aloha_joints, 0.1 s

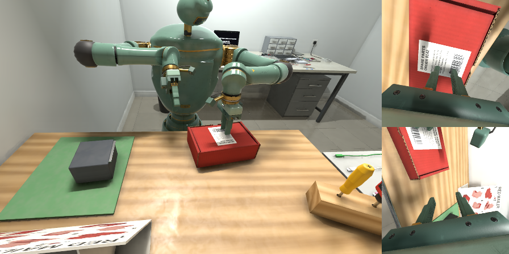R joints 118 31 -91 134 87 -111 41, 515 -66 175, 75 12 -65, 64 10 76, 50. L joints 108 31 -86 96 128 -117 23, 557 130 95, 6 3 -100, -99 -15 -6, 29. Torso joints 188. Base. Camera 1088 -78 498, -80 10 -59, 9 99 5
[1.880, 0.533, -1.495, 1.681, 2.230, -2.039, 0.405, 0.26, 2.053, 0.541, -1.589, 2.345, 1.518, -1.929, 0.718, 0.45, 0.188, 0.000, 0.000, 0.000]

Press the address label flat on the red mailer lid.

[1.963, 0.593, -1.498, 1.700, 2.346, -2.093, 0.401, 0.42, 2.053, 0.540, -1.590, 2.344, 1.518, -1.930, 0.718, 0.45, 0.188, 0.000, 0.000, 0.000]
